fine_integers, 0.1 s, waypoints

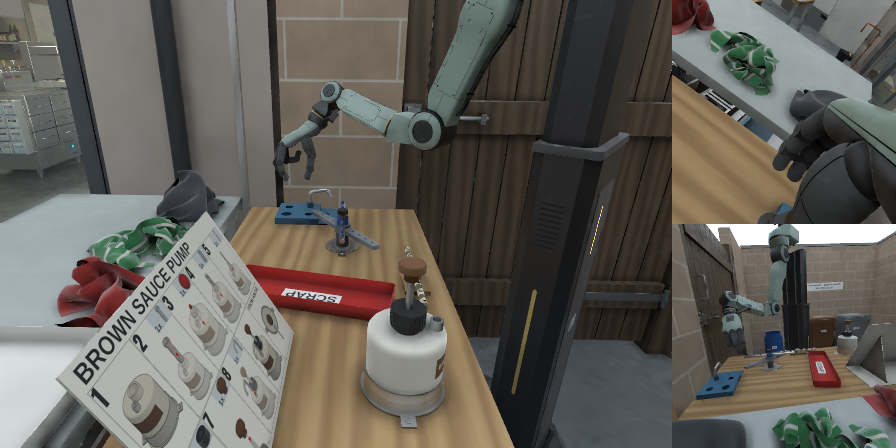R 608 124 186, -10 9 -99, 68 74 -1, 46, tips 20 24 149, 31 89 150, 8 88 150, -13 48 79. Base. Camera -317 974 531, 62 -69 -38, -74 -67 1
60806,12437,18553,-10938,-28066,-639,4555,1966,2396,14878,3069,8879,14970,805,8844,14998,-1346,4840,7946,0,0,0

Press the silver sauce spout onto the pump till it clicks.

67157,5491,15714,-11174,-27897,-685,4549,1977,2362,14883,3066,8885,14967,803,8863,15004,-1344,4863,7953,1,-1,1
